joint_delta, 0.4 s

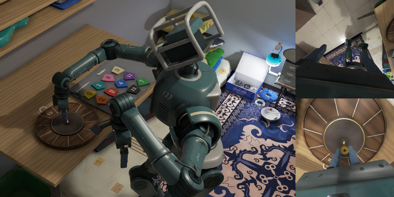R joints 69 47 -77 88 -105 86 -140, 505 -271 83, 1 -1 -100, 1 100 -1, 25. L joints 122 63 -86 118 -60 111 -118, 329 259 387, 0 0 -100, 0 -100 0, 110. Torso joints 376. Base. Camera 495 1154 1412, -20 -73 -65, -98 21 6

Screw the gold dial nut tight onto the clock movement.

R481514497522497483509476 B500500500
